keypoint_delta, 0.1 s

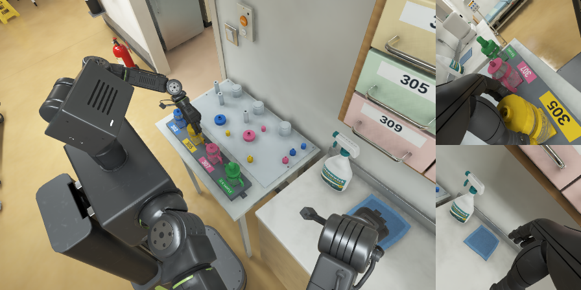R 204 620 186, 0 100 0, 80 0 60, 81, tips 13 -10 103, 18 89 104, 3 90 105, -11 90 102, -24 88 86. L -244 904 758, 0 100 1, -63 -1 77, 51, tips 14 -7 105, 20 -70 105, 5 -70 105, -8 -34 49, -18 -35 44. Base. Camera 1009, -12 80 58, 99 15 0

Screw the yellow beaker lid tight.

R500500501 L501500502542500498459499496t500478497i499513499m500513497r500499499l500500500 B500500500
